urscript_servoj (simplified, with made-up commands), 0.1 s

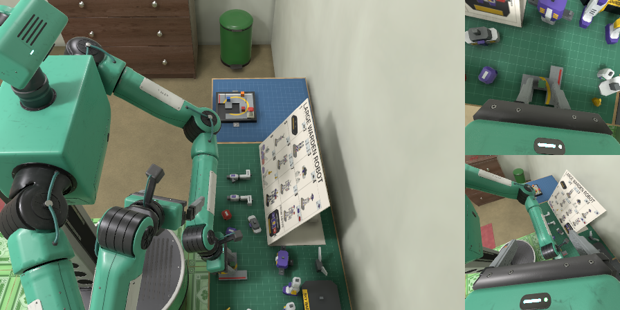R joints 45 62 -1 140 -67 86 -5, 372 -218 464, 27 70 -66, 96 -28 10, 110. L joints 60 -10 -97 81 -144 87 96, 497 -206 31, 43 0 -90, 1 -100 0, 40. Torso joints 702. Base. Camera 483 -647 1186, 2 60 -80, 100 -3 0
right: servoj([0.7783, 1.0804, -0.0254, 2.4448, -1.1732, 1.5003, -0.0845])
right: rq_move(0)
left: servoj([1.0554, -0.1670, -1.6860, 1.4130, -2.5196, 1.5112, 1.6762])
left: rq_move(163)
set_torso([0.702])
set_base([0.000, 0.000, 0.0000])

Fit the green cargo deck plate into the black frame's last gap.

left: servoj([1.0493, -0.1672, -1.6911, 1.3975, -2.5262, 1.4936, 1.6711])
